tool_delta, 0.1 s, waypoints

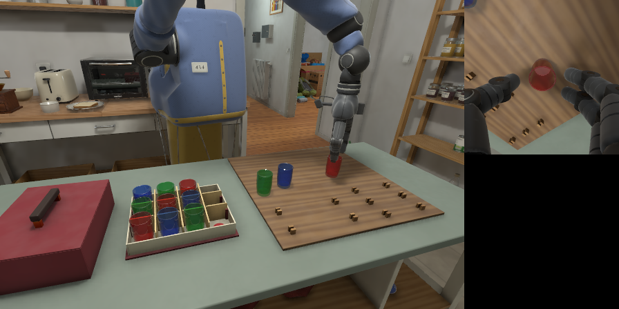R 328 306 700, 0 100 -1, 47 1 88, 62, tips 0 -43 177, 15 41 178, -15 41 178. Base. Camera 404, 0 42 91, 100 -1 0

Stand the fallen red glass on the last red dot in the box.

R499499517500500501479t500512500i500488500m500488500 B500500500
